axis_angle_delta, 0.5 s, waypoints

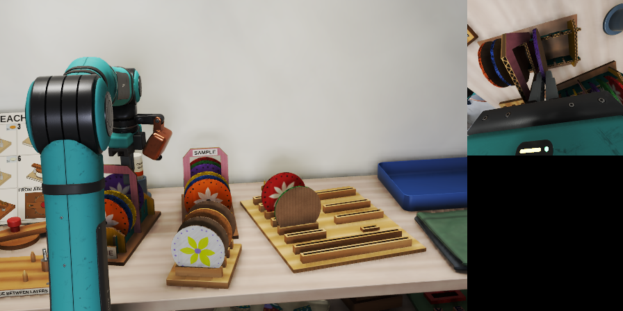R 728 -32 136, 0 0 -100, 97 -26 0, 5. Camera -861 -190 716, 95 -6 -32, -7 -100 -3

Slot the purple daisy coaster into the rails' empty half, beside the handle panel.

position: 0.0 0.1 -1.6; gripper: 0.0
